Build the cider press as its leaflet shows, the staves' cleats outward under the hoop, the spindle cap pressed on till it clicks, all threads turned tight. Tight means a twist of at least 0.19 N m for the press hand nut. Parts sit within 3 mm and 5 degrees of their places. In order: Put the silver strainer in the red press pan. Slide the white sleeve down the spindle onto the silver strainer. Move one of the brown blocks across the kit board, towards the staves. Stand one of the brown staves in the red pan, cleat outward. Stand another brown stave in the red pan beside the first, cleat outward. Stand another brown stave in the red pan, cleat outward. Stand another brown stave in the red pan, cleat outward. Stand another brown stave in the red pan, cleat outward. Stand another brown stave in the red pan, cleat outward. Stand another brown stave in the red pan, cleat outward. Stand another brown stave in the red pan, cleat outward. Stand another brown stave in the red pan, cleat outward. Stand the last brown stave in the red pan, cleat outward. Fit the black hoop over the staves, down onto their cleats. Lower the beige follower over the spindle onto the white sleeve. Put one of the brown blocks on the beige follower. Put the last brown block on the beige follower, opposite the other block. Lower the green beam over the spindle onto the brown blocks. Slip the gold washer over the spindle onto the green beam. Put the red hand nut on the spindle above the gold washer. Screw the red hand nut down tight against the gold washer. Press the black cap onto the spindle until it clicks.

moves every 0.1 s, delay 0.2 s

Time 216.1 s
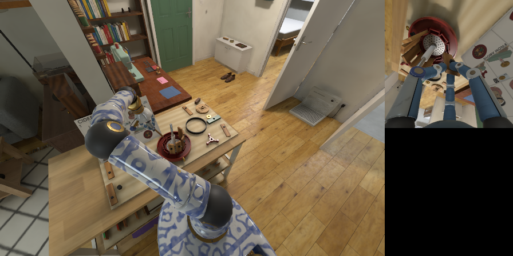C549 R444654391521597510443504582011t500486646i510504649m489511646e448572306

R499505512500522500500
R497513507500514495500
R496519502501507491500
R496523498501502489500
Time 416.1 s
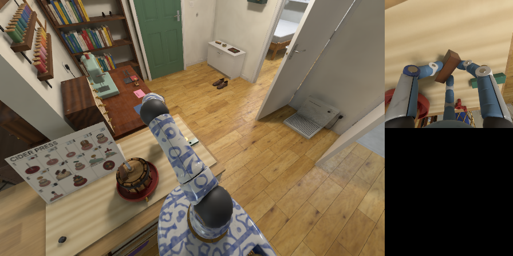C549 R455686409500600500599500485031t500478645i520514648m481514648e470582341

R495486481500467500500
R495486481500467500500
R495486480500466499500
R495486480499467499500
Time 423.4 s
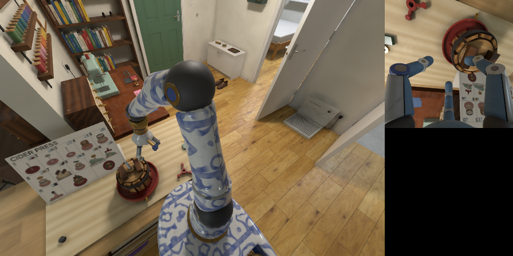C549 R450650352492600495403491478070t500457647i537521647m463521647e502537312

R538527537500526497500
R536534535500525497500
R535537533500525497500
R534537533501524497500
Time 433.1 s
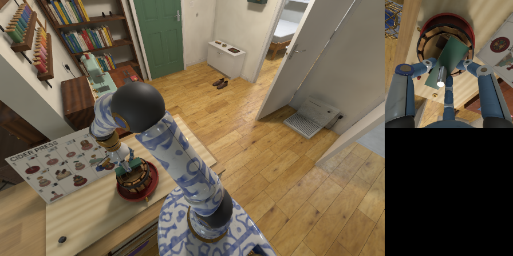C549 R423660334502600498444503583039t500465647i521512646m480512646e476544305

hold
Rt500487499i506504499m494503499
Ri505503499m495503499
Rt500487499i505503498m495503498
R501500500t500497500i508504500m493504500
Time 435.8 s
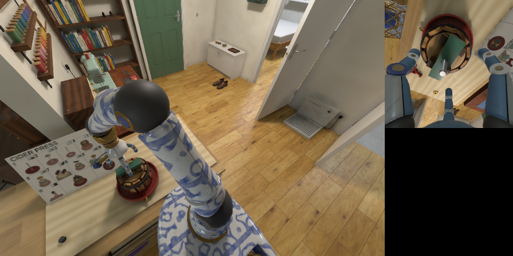C549 R423653334502600498444503583133t500427649i565537648m435537649e479542303

Rt500498500
hold
R504500505500501500500t500510501i495498500m504497500
R510500512500504500500t500513500i490495500m509494500
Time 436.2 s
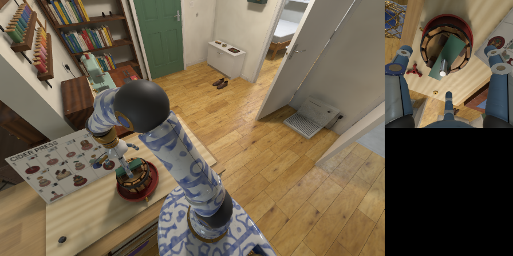C549 R423653334502600498444503583142t500417646i571540647m429541647e479542303

R520500522500507500500i490495500m510494500
R530500533500511500500t500508499i491495499m509495499
R537502540500513500500t500506500i491495500m509495500
R540507544501515500500t500505500i490494500m510495500
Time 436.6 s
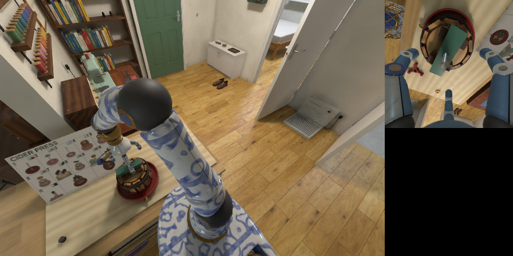C549 R428653339502600498449503586126t500429647i562536647m438535647e481541304

R540514544501516499500t500505500i490494500m510494500
R539521542501516499500t500506500i490494500m510495500
R537527540501515500500t500507500i490494500m510494500
R536532539501515500500t500508500i490494499m510494499
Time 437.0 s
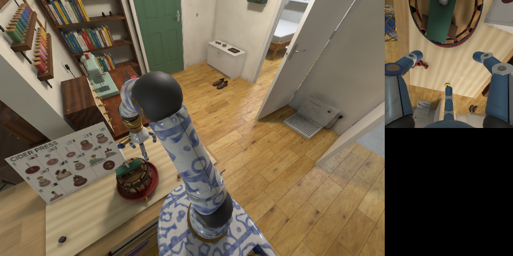C549 R444656356502600498468503595104t500437647i550529647m449529647e485542311

R535534538501515500500t500509499i490494494m510494495
R534535537501515500500t500509500i490494491m510494491
R535535537501515500500t500508500i490494488m510494488
R535535537501515500500t500511495i496498494m504498494
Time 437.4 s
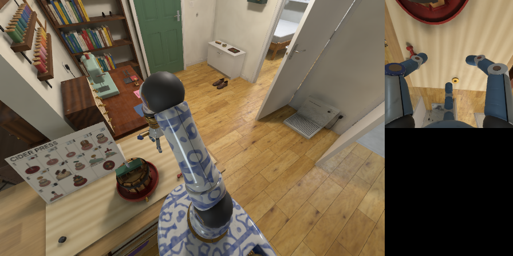C549 R461671374501600498493502600074t500448646i536521643m464521644e485551326

R534534538502515501500t500512491i497498495m503498495
R534534537502515501500t500512488
R534534536501515500500t500509494i497498498m503498498
R532532535501514500500t500506501i492496496m508495496
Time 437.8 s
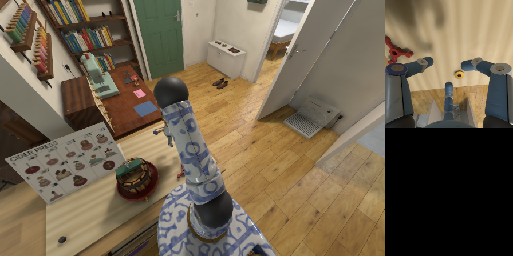C549 R473684388501600498512502599055t500460642i529517635m471517635e487560337

R526527529501511500500t500498501i500501500m500500499
R519519521501508500500t500500496i502501500m499501500
R511511512501505501500t500499496m496503501
hold
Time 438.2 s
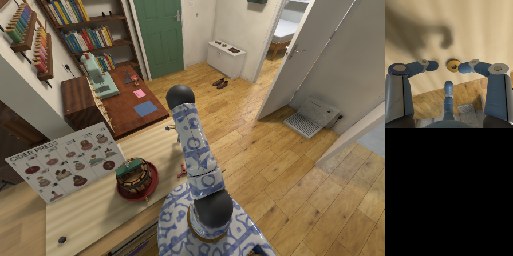C549 R487697402501600498532501595042t500468638i524514631m476513631e492574349

R500501501501500500500t500500499
hold
hold
hold
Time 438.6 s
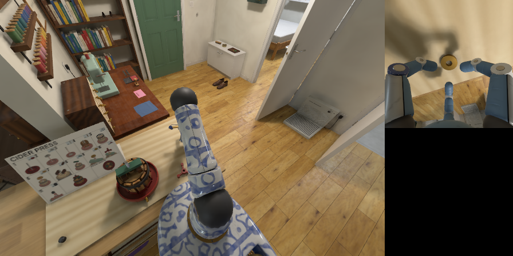C549 R490700406500600499536501593048t500468633i527516632m472516632e493577352

hold
hold
R500506500
R499513500501501500500
R498516501
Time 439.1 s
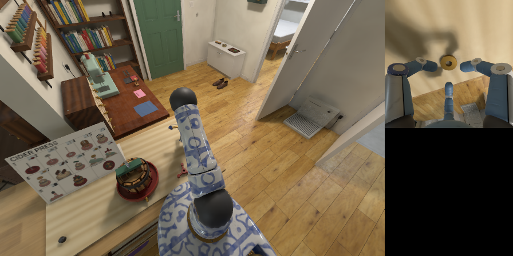C549 R489701406500600499536501593048t500468633i527516632m472516632e493578352

R498515501
R500514500
R500512500
R500507500
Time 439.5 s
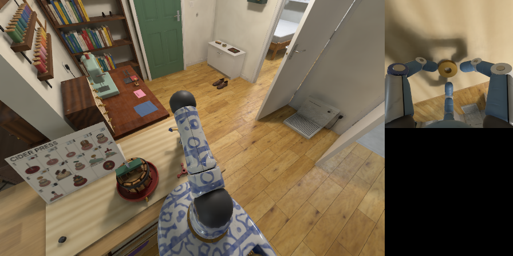C549 R489708406500600500537500593048t500468633i527516632m472516632e493583354

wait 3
R500500500
R500501500
hold
hold
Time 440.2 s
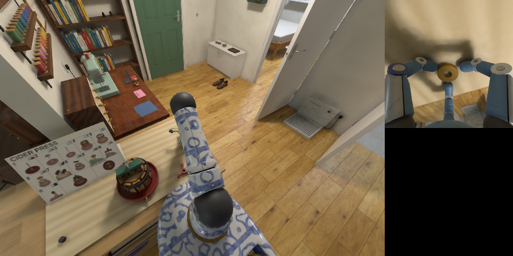C549 R489709406500600500537500593048t500468633i527516632m472516632e493584354

Rt500502500i498499500m502498500
Rt500504500i496498500m504497500
Rt500504500
Ri496498500m504498500
Rt500505500i496498500m504498500
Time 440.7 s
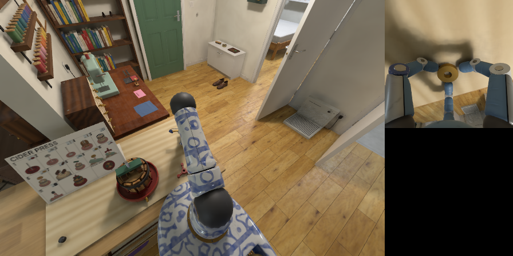C549 R489710406500600500537500593041t500471633i524514632m475514632e493584354

Rt500505500i496498500m504498500
Rt500502500i496498500m500501500
Rt500500499i500499499m501499499
R500501500t500502498i497498498m504497498
Rt500504498i495497497m507495497
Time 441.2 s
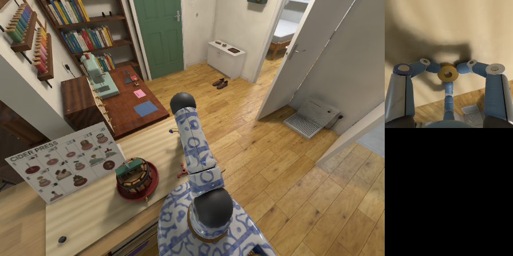C549 R489710406500600500537500593035t500474633i521512633m477513633e493584354

R500498500t500503499i496498498m505497498
R500488500t500503499
R499477499i496498498
R495471493500497500500
R489469486500494500500t500504498i496497498m505497497
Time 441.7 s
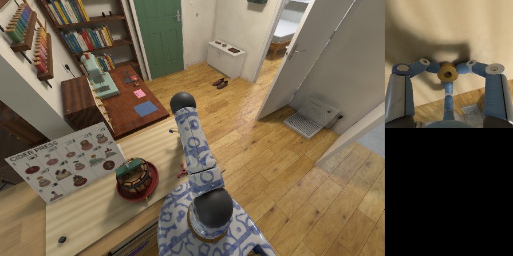C549 R489707406500600500537500593034t500474632i520512632m479512632e493581353

R479468475500489500500i495497497m506496497
R471468466500485500500t500505498i494497497
R466467460499483499500
R464466457499482499500
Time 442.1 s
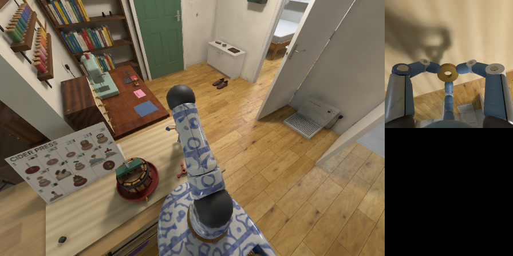C549 R483694398500600501525499597033t500474632i520512632m479512632e490567344

R463465456499481500500
R464465456499481500500
R464465456499481499500
R463465456499481499500
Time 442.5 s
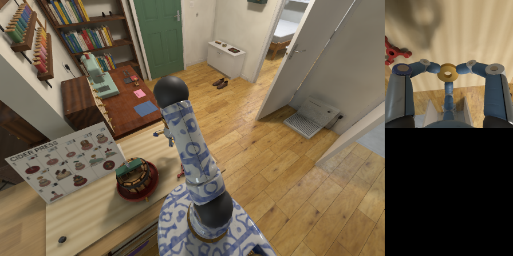C549 R468679381500600501499499600033t500474632i520512632m479512632e486553329

R463465456499481500500
R463465457499481500500
R463465457499481500500
R463466456499481499500
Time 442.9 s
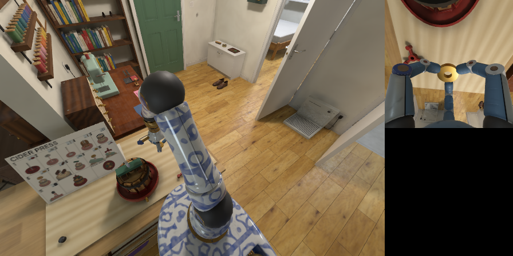C549 R453665362500600501472499596033t500474632i520512632m479512632e486543313

R465467458499482499500
R467468460499483500500
R475475470499487500500
R483484480500491500500
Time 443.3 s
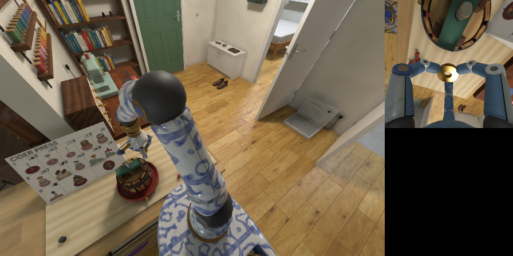C549 R439652347500600501450499586033t500474632i520512632m479512632e487539304

R491492490
R497497496499499500500
hold
Ri495496497m506495496
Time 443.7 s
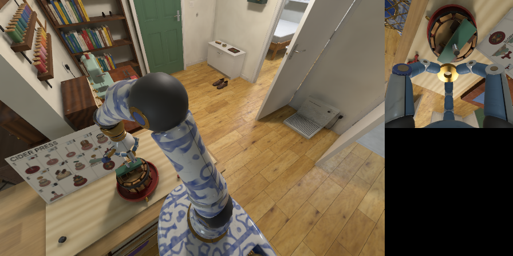C549 R432645337500600501438499578033t500474632i520512632m479512632e488537300

hold
hold
hold
hold
R493501495
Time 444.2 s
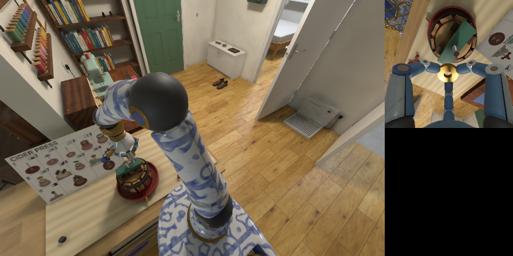C549 R431645337500600500438500578033t500474632i520512632m479512632e488537300

R486502489
R483504486
R486505488
R491508493
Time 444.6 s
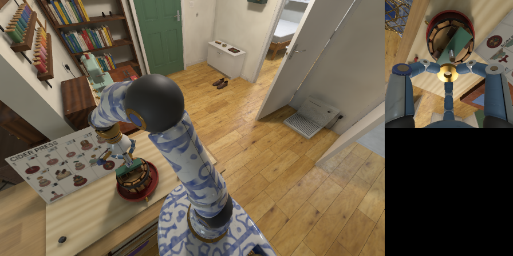C549 R427646333501600500438500578033t500474632i520512632m479512632e485538299

R496511497
R499511499
R501508500
R501504500
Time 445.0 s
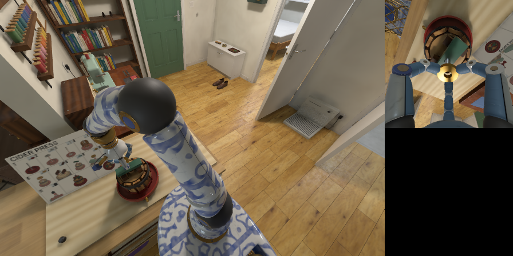C549 R424649331501600500438500578033t500474632i520512632m479512632e483539300

R500502500
hold
hold
R500507500
R500514500
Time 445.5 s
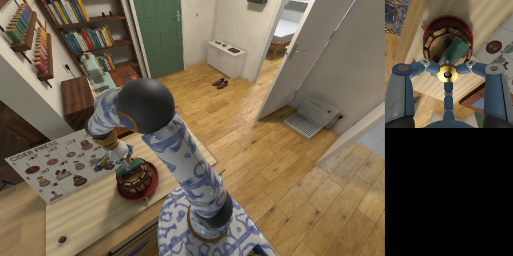C549 R425651331500600500438500578033t500474632i520511631m478512632e482540301

R500516500
R500515500
R500513500
R500511500
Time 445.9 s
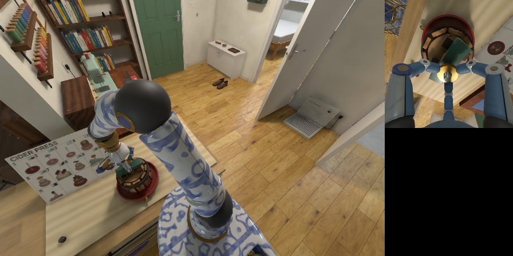C549 R425657331501600500438500578033t500474632i520511631m478512632e479542302

hold
hold
hold
R500501500
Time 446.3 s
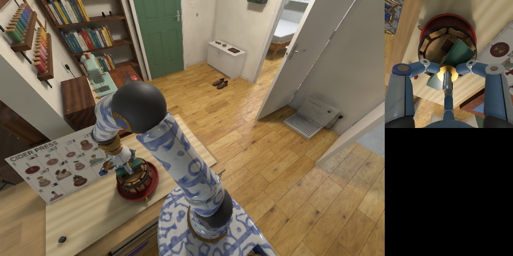C549 R425660332501600500438500578033t500474632i520511631m478512632e477543303

R500502500
Rt500505497i496496498
hold
hold
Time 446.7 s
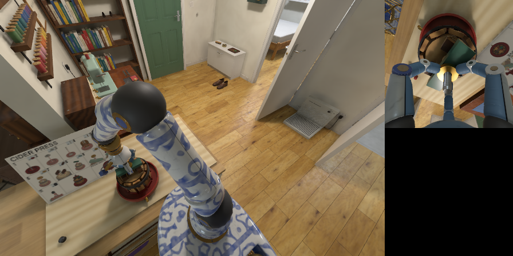C549 R424661332500600500438500578033t500474632i520511631m478512632e477543303

Rt500502499i498498499m503498499
Rt500500501i499500500m500500501
Rt500499500i501501500m499501500
Rt500499500i501501500m498501500
Rt500498500i502501500m498501500
R500501500t500497500i503501500m497501500
Rt500494502i509505503m493504503
Ri510506504m492505504
Ri510506505m491506505
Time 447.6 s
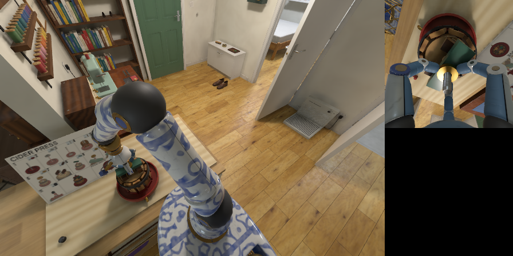C549 R424661332500600501438500578039t500470632i522513631m476513631e477543303

R500502500t500499501i509505505m492505505
Ri508505504m493505504
R500503500499500499500i508504504m493505504
R500500500m493504504
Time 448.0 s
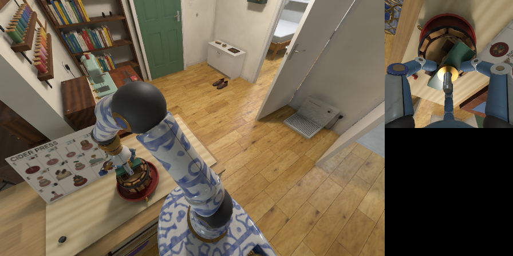C549 R424660332500600501438499578050t500466634i528516634m472516634e477543303

R500492501m493504504
R500482501
R500472500i499500500m500499500
R500470500i495498498m504497497
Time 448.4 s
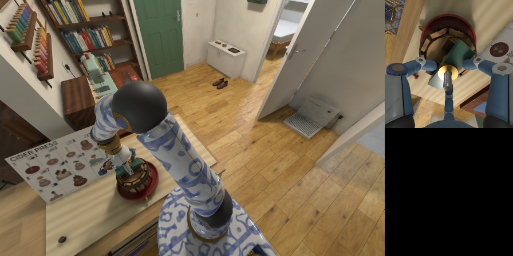C549 R425658332501600500438501578059t500466635i535520637m466520637e479541302

R500476500i495497498m505497497
R500485500
R500493500i498499499
Rt500499501
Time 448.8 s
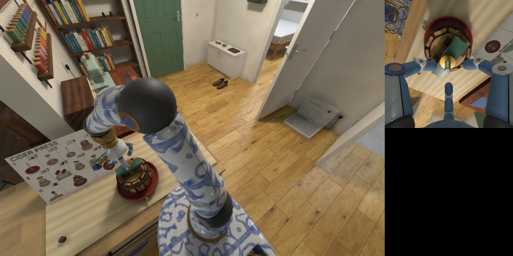C549 R424648331501600500438501578055t500466635i531518636m469518635e483539300

hold
hold
Rt500499501i502501502m499501502
Rt500488508i511506509m490506509
Rt500472512i525514513m475515513
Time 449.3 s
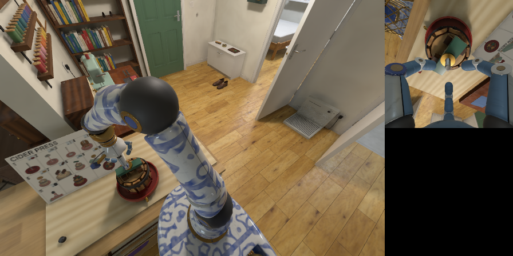C549 R424646331501600500438501578054t500465636i530518635m470518635e484538299

Rt500463509i534520509m465520509
Rt500470503i529517502m470517502
Rt500482500i517510499
Rt500490499
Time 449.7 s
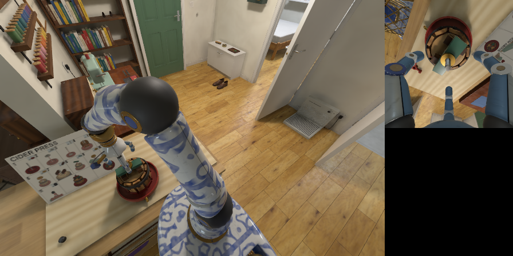C549 R424646331501600500438501578131t500428648i564537648m436537648e484538299

Rm498501500
hold
hold
R501491500t500509500i495497500m506497500
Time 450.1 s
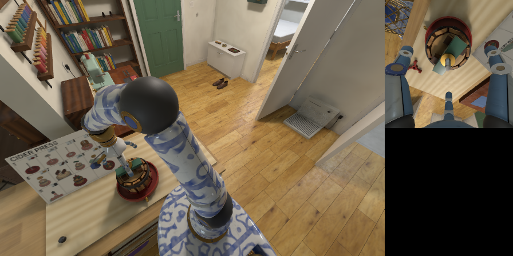C549 R424646331501600500438501578142t500418647i571541647m429541646e484538299

R503483501500501500500t500512500i490494500m510494500
R511483502500502500500t500511500i491494500m510494500
R521489505500503500500t500508499i491495499m509495499
R536496508500504500500t500506499i491495499m509495499
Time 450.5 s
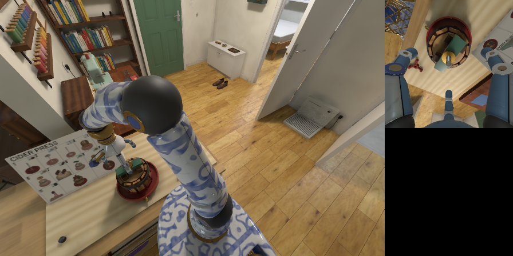C549 R426641332501600500439500579126t500429647i562536647m438536647e487537298

R549499511500505500500t500505500i491495500m510494500
R558500513500505500500t500505500i490494500m511494500
R562501515500505499500t500507500i489494500m511494500
R562507514500506499500t500508500i490494500m510494500
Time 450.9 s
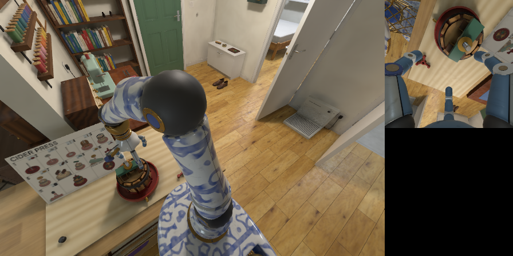C549 R442640335500600500444500583107t500436647i552530647m448530647e495533295

R560515514500506499500t500508500i490494500m510494500
R555528513500506499500t500508500i490494500m510494500
R547539511500507499500t500508500i490494500m510494500
R537549509500507499500t500509500i491495500m505497500
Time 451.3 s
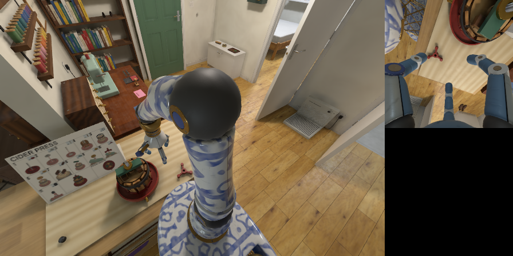C549 R470646342499600500451500587078t500447647i538522647m462522647e506531292

R528555507501506499500t500511500i496497500m504497500
R521560505501506500500t500512500i497498500m503498500
R517562504500506500500t500501500i498499500m502499500
R514560503500505500500t500503499i493496498m507496498
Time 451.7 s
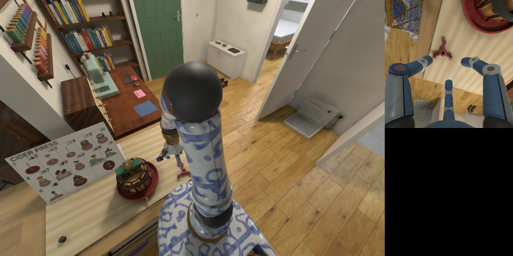C549 R482665344500600500459500591061t500458647i531518647m468518647e501533302

R512555503501504500500t500503500i499500500m501500500
R510544502501504500500t500505500
R506530501t500504500m498501501
R503515500501501501500i497498499m503498499
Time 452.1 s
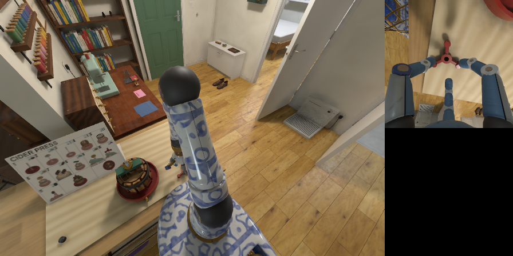C549 R488689345500600499466501594052t500463646i528516646m472516646e494546324

Ri501500500m499500500
Rm499500500
R500500500
hold
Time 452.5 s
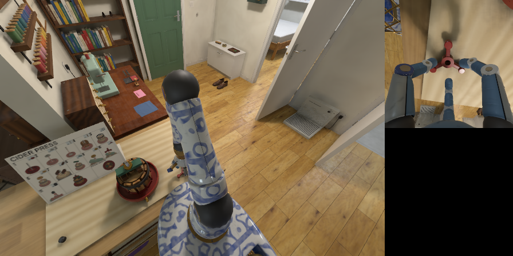C549 R489695346500600500467500594050t500465646i528516646m472516646e494552332

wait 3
R500507500500502500500
R501514500499503499500
R501517500499503499500
R500516500500502500500
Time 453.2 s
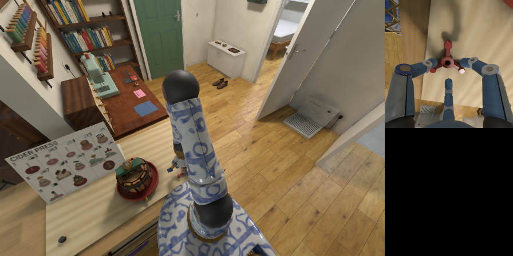C549 R489697346500600500469500595052t500465646i529517646m471516646e493555335

R500514499
R500511500
R500507500
hold
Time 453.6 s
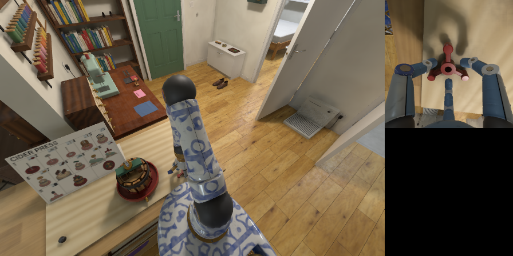C549 R489704345500600499471501596052t500465646i529517646m471516646e492560340

hold
R500499500500501500500
hold
Rt500502500i498499500m502499500
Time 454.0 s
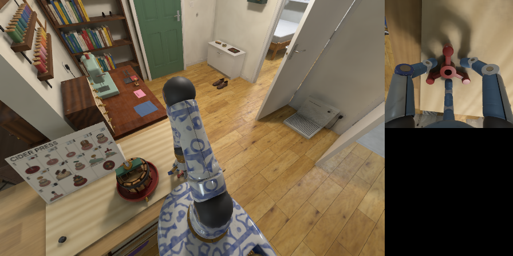C549 R489705346500600500471500596052t500465646i529517646m471516646e492561340

Rt500504500i496498500m504498500
Rt500504500i496498500
Rt500504500i496498500m504498500
Rt500504500i496498500m504498500
